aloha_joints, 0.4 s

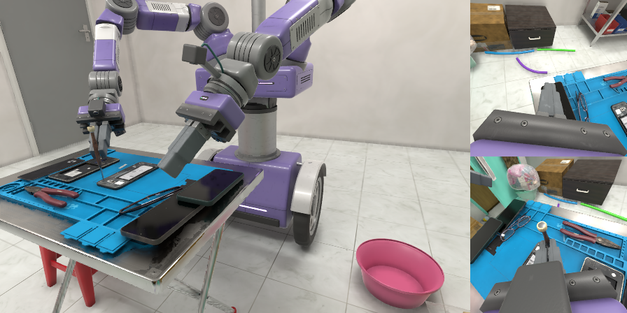R joints 30 71 27 82 -73 -10 3, 657 -112 80, 66 51 -56, 60 -80 -2, 7. L joints 26 77 37 56 125 -15 -12, 753 169 121, 70 -31 -64, -40 -92 0, 0. Torso joints 11. Camera 1045 421 272, -84 -42 -35, -44 90 -4
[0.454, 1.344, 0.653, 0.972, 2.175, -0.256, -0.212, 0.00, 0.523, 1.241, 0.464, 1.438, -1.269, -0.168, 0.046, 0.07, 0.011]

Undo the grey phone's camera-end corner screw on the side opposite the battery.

[0.454, 1.349, 0.654, 0.968, 2.175, -0.256, -0.215, 0.00, 0.328, 1.175, 0.197, 1.512, -0.725, -0.371, -0.191, 0.00, 0.013]
